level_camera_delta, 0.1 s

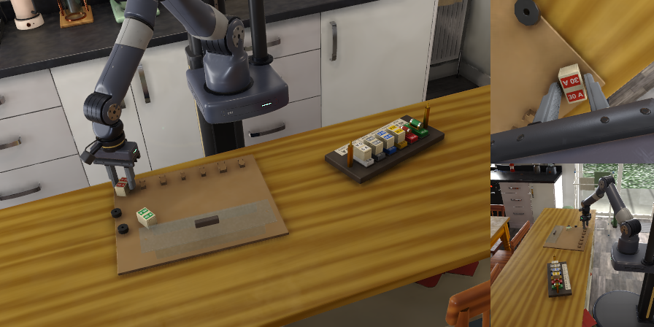R -393 790 1051, -1 100 0, -97 -1 24, 36. Base. Camera 823, -5 58 81, 100 9 0

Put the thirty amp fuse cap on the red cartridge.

R500501501500500500464 B500500500
